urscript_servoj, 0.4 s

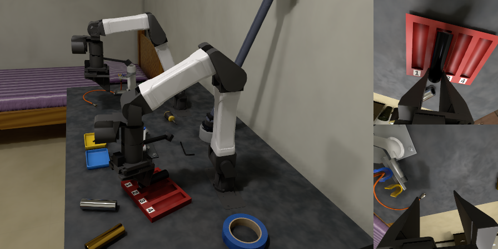R joints 1 22 76 79 91 1, 397 -298 126, 4 -2 -100, 1 100 -2, 75. L joints -1 3 117 57 91 23, 307 289 51, 5 2 -100, -40 92 0, 27. Camera 385 956 591, -25 -85 -47, -97 25 6
servoj([0.0111, 0.3875, 1.3344, 1.3807, 1.5874, 0.0161]) # right
rq_move(0) # right
servoj([-0.0111, 0.0528, 2.0439, 0.9964, 1.5893, 0.3961]) # left
rq_move(162) # left

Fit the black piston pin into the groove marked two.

servoj([-0.0085, 0.0689, 2.0522, 0.9825, 1.5895, 0.3972]) # left
rq_move(196) # left
